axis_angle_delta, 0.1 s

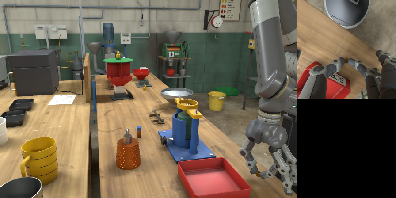R 414 181 41, 0 0 -100, -37 93 0, 7, tips 0 -17 175, 30 95 176, 0 14 178, -30 95 176. Camera 982 648 486, -35 -89 -30, -93 37 0

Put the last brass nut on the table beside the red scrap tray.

position: 0.0 0.0 -1.3; rotation: 0.76 -0.56 0.32 0.3; gripper: 0.0; thumb: 0.0 1.1 -0.5; index: 0.0 0.0 0.0; middle: 0.0 -1.7 -0.7; ring: 0.0 0.0 0.0
